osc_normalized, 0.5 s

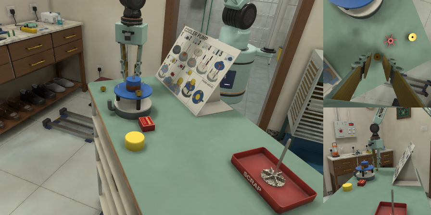R 590 -391 59, 1 0 -100, 12 -99 0, 37. Camera 1507 66 499, -82 -26 -50, -35 93 8

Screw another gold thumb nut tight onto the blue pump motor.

[0.003, -0.004, -0.103, 0.000, 0.000, 0.000, 0.58]
